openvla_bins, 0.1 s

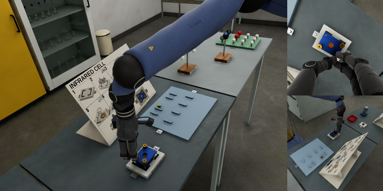R -39 203 813, 9 82 56, -14 57 -81, 0, tips 0 -6 175, 15 11 178, -15 5 176. Camera 684, -10 -82 -57

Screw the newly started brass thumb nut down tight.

129 128 128 130 148 142 0 128 129 127 128 127 128 128 127 128
